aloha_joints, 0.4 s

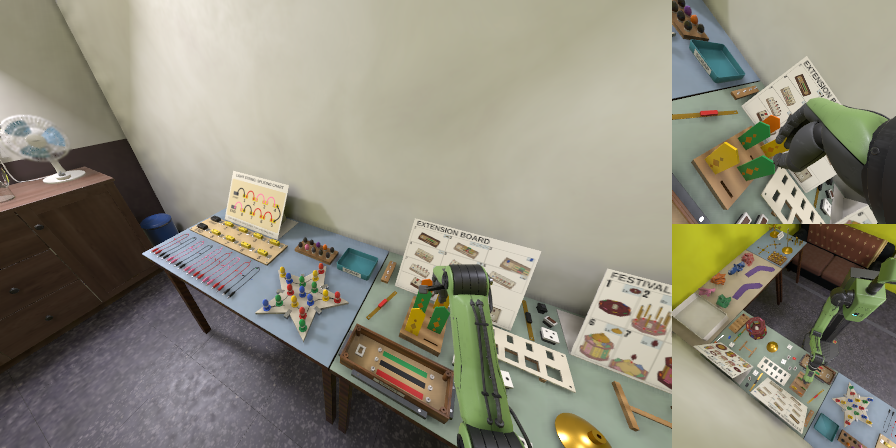R joints 25 11 104 -89 0, 590 -257 1000, 4 -18 -98, 100 -7 5, 15, tips 15 31 125, 24 62 126, 6 62 125, -10 40 66. Torso joints 783. Base. Camera 137 8 1555, 81 8 -58, 10 -99 0
[0.437, 0.196, 1.809, -1.557, -0.005, 0.16, 0.015, 0.031, 0.125, 0.024, 0.062, 0.126, 0.006, 0.062, 0.125, -0.010, 0.040, 0.066, 0.783, 0.000, 0.000, 0.000]

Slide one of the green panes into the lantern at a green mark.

[0.438, 0.193, 1.808, -1.557, -0.007, 0.16, 0.015, 0.031, 0.125, 0.024, 0.061, 0.126, 0.006, 0.062, 0.125, -0.010, 0.040, 0.066, 0.783, 0.000, 0.000, -0.108]
